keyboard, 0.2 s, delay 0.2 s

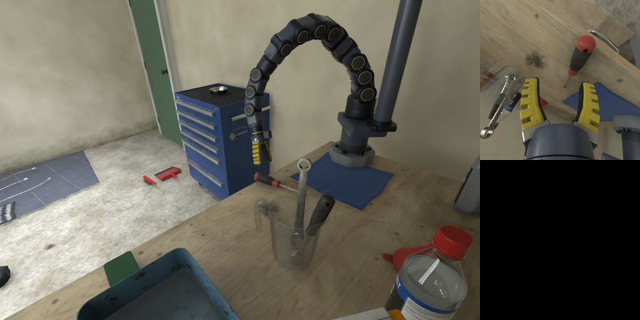R 55 394 699, 15 89 -43, 50 31 81, 58. Camera 496, -3 49 87, 100 6 0

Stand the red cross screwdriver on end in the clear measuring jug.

> a1 f2 w2 x1
